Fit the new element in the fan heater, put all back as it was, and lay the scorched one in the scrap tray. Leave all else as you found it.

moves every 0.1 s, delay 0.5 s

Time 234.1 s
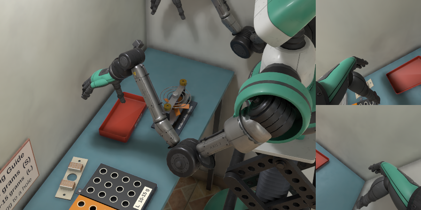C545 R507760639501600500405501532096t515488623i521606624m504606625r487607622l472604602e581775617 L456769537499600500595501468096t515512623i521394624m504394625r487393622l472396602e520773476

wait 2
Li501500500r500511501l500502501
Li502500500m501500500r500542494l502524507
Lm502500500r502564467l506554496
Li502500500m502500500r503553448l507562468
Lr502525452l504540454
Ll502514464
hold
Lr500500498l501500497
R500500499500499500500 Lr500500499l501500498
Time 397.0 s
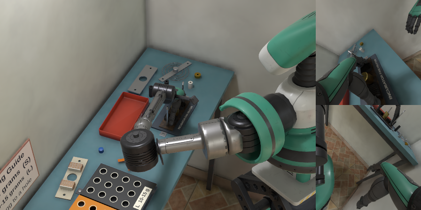C545 R615854578500600500401500517096t515488623i521606624m504606625r488607622l472604602e710784538 L516821571501600503466503406096t515517620i521389621m504388622r488387619l473395602e486755468

L500500499t500463503i499512502m500510501r501506501
Lt500457502i499519504m501514501r501507501
Lr501508502
Lt500457503i500521505m501517501r501509502l500502501
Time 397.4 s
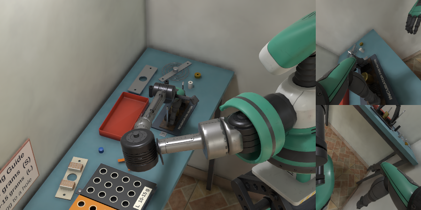C545 R615855578500600500401500517096t515488623i521606624m504606625r488607622l472604602e710784538 L516820571500600503466503406096t515514622i521397624m504397624r487397621l472401605e486755468

hold
Lr502508502
hold
hold
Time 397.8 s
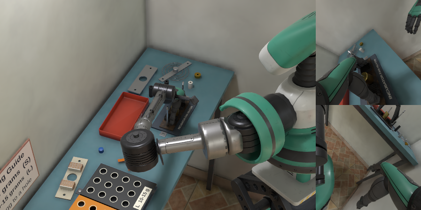C545 R615854578500600500401500517096t515488623i521606624m504606625r488607622l472604602e710784539 L516821571500600503466503406096t515510622i521396624m504396625r487395621l472400604e486755468

L500496500
L500490500500500500500i499522504r502506501
L500482500
L500476500
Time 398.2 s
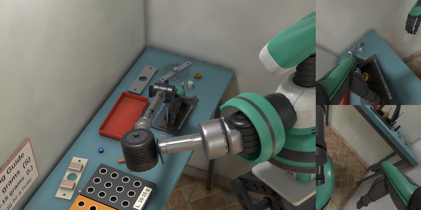C545 R615854578500600500401500517096t515488623i521606624m504606625r488607622l472604602e710784538 L516820571500600503466503406096t515512623i521396625m504396625r487395621l472402605e486755468

L500474500
L500474500
L500475500
L500475500
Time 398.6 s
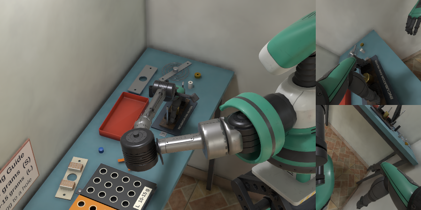C545 R615855578500600500401500517096t515488623i521606624m504606625r488607622l472604602e710784538 L516817571500600502466502406096t515512623i522396625m504396625r487395622l472402605e486755468

L500475500
L500475500
L500475500
L499476499
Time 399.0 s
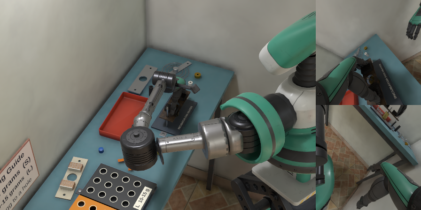C545 R615854578500600500401500517096t515488623i521606624m504606625r488607622l472604602e710784538 L516806571500600503466503406096t515512623i522396625m504396625r487395621l472402605e486752466

L494480499t501455502i498520504m500516500r502507502
L486487498500499500500
L473496497e501495492
L462505496500499500500
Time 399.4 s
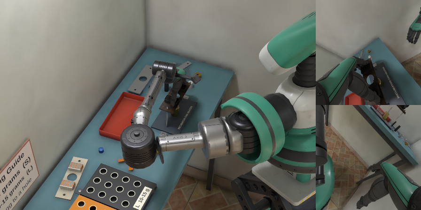C545 R615855578500600500401500517096t515488623i521606624m504606625r488607622l472604602e710784538 L516796571500600503466503406096t515512623i522396625m504396625r487395621l472402605e486750466

L457512496500498500500
L456516495
L457517495500499500500
L457518495500498500500t499457502i499523504m500518500
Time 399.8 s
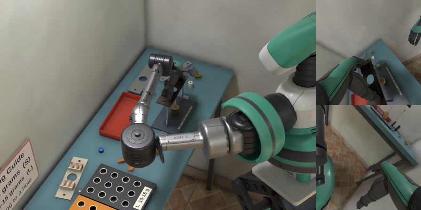C545 R615855578500600500401500517096t515488623i521606624m504606625r488607622l472604602e710784538 L512789570500600503467503406096t516511623i521395624m504395625r487395622l472402605e486748465

L459521495
L461523495500499501500
L469523496500499501500
L478522498
